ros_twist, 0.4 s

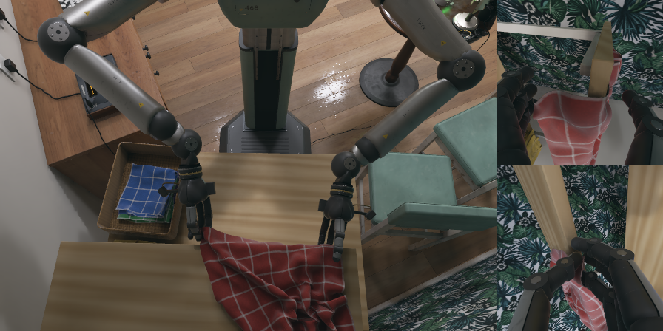R 702 -188 1120, 86 12 -49, -50 13 -85, 0, tips 0 -6 146, 23 -1 144, 0 11 149, -23 -5 145. L 743 158 1092, 96 -18 -22, 21 -4 98, 110, tips 0 65 145, 23 -64 147, 0 -63 147, -23 -64 147. Base. Camera 871 -33 2008, -38 -3 -93, -2 100 -3

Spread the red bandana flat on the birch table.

right_twist: {linear: {x: 0.000, y: 0.000, z: 0.000}, angular: {x: 0.00, y: 0.00, z: 0.00}}
right_gripper: {position: 0.000}
right_thumb: {thumb_x: 0.000, thumb_y: 0.000, thumb_z: 0.000}
right_index: {index_x: 0.000, index_y: 0.000, index_z: 0.000}
right_middle: {middle_x: 0.000, middle_y: 0.000, middle_z: 0.000}
right_ring: {ring_x: 0.000, ring_y: 0.000, ring_z: 0.000}
left_twist: {linear: {x: -0.034, y: 0.001, z: 0.025}, angular: {x: 0.00, y: 0.00, z: 0.00}}
left_gripper: {position: 0.110}
left_thumb: {thumb_x: 0.000, thumb_y: 0.000, thumb_z: 0.000}
left_index: {index_x: 0.000, index_y: 0.000, index_z: 0.000}
left_middle: {middle_x: 0.000, middle_y: 0.004, middle_z: 0.000}
left_ring: {ring_x: 0.000, ring_y: 0.003, ring_z: 0.000}
cmd_vel: {linear: {x: 0.000, y: 0.000}, angular: {z: 0.000}}
